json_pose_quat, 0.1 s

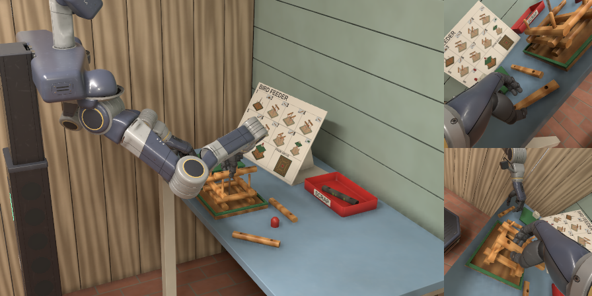R 512 -126 142, 0 10 -99, -1 99 10, 17, tips 16 31 124, 23 63 125, 7 63 125, -10 42 56, -22 42 51. L 456 153 38, 9 -3 -100, -95 28 -10, 37, tips 15 -21 124, 24 -73 125, 7 -73 125, -10 -41 66, -21 -39 59. Base. Camera -254 -1771 1021, 38 84 -40, 91 -41 1
{"right": {"position": [0.512, -0.126, 0.142], "rotation": [0.002, -0.007, 0.999, 0.052], "gripper": 0.017, "thumb": [0.016, 0.031, 0.124], "index": [0.023, 0.063, 0.125], "middle": [0.007, 0.063, 0.125], "ring": [-0.010, 0.042, 0.056], "little": [-0.022, 0.042, 0.051]}, "left": {"position": [0.456, 0.153, 0.038], "rotation": [0.029, -0.598, 0.800, -0.040], "gripper": 0.037, "thumb": [0.015, -0.021, 0.124], "index": [0.024, -0.073, 0.125], "middle": [0.007, -0.073, 0.125], "ring": [-0.010, -0.041, 0.066], "little": [-0.021, -0.039, 0.059]}, "base": [0.000, 0.000, 0.000]}

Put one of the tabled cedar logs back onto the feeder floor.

{"right": {"position": [0.513, -0.128, 0.141], "rotation": [0.005, -0.012, 0.999, 0.050], "gripper": 0.002, "thumb": [0.017, 0.053, 0.116], "index": [0.022, 0.053, 0.122], "middle": [0.006, 0.052, 0.121], "little": [-0.021, 0.041, 0.051]}, "left": {"position": [0.457, 0.153, 0.039], "index": [0.024, -0.072, 0.125], "ring": [-0.010, -0.041, 0.065]}}
